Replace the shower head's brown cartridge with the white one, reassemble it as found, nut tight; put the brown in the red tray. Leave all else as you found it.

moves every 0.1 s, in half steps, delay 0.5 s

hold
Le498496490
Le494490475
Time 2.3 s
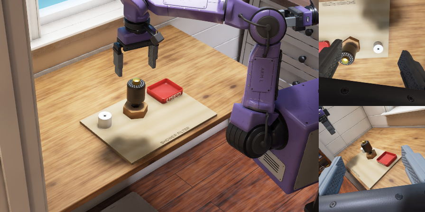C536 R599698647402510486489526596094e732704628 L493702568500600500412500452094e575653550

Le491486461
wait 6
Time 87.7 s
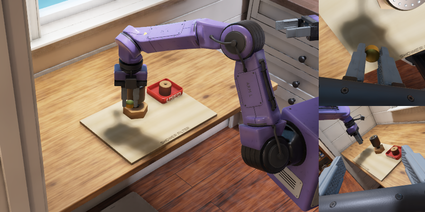C536 R608698631402510486489526596094e741704613 L490739582500600500599500510023e560659542

Le509512517
L500500500
hold
hold
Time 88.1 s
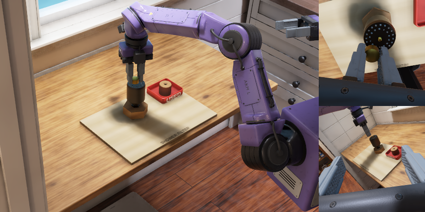C536 R607698632402510486489526596094e741704613 L493732602500600499593500537023e563669557

hold
L500506500
L500512498
L500516498
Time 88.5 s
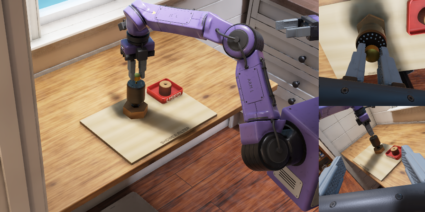C536 R608698631402510486489526596094e741704613 L494732604500600500592500539023e564671559

L500516500
L500512500
L500508500500508500500
L500504500500546500500
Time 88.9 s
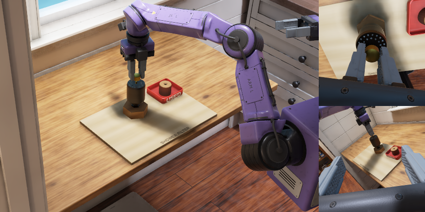C536 R608698632402510486489526596094e741704613 L494733604500600500592500539023e564671559

L500502500500590500500
L500502500500626500500
L500502500500640500500e487490486
L498502500500644500500
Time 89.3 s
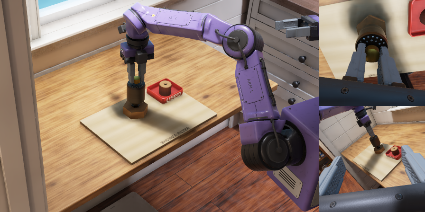C536 R608698632402510486489526596094e741704613 L493735604500600500592500538023e564671559

L498502500500646500500
L498502500500646500500
L498502500500646500500e485488482
L498502500500644500500
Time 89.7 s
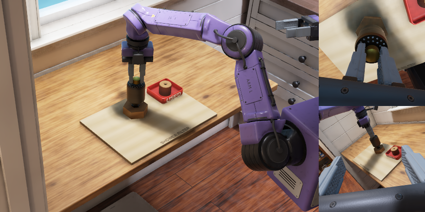C536 R608698631402510486489526596094e741704613 L494736604500600500600500500023e563670558

L498502500500644500500
L498502500500644500500
L498502500500646500500
L498502500502646500500
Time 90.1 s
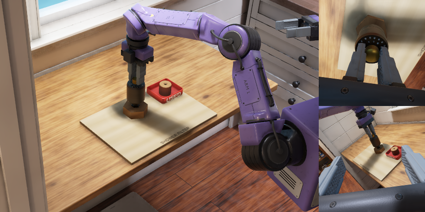C536 R608698631402510486489526596094e741704613 L494736604500600500567500426023e560668555

L498502500502646500500e477492473
L498502500502644500500
L498502502500644500500
L498502502500644500500
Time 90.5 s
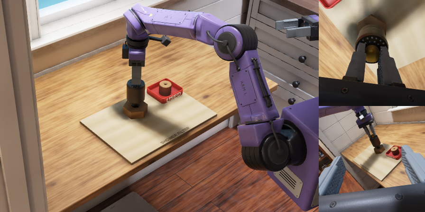C536 R608698631402510486489526596094e741704613 L494736604500600499490499401023e557666551

L498502502500646500500
L500502500502646500500
L500502500502644500500
L500502500502644500500
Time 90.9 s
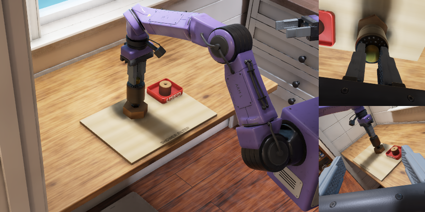C536 R608698631402510486489526596094e741704613 L494736604500600500419500441023e552665547

L500502500500644500500
L500502502500646500500
L500502500500646500500
L500502500500644500500
